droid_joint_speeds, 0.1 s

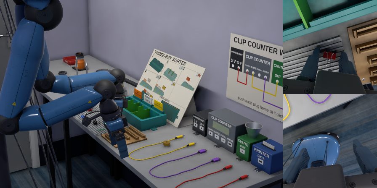R joints 6 -27 137 1 -98 -6, 303 -235 139, 21 0 -98, 0 -100 0, 94. L joints 0 1 93 0 -93 -18, 440 218 22, 0 0 -100, -30 -96 0, 42. Torso joints 761. Base. Camera -109 -1547 851, 33 88 -35, 94 -35 0

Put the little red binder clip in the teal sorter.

[0.00, -0.01, 0.01, 0.00, 0.00, 0.00, 0.00, 0.00, -0.01, 0.01, 0.00, 0.00, 0.00, 0.97, 0.000, 0.000, 0.000, 0.00]
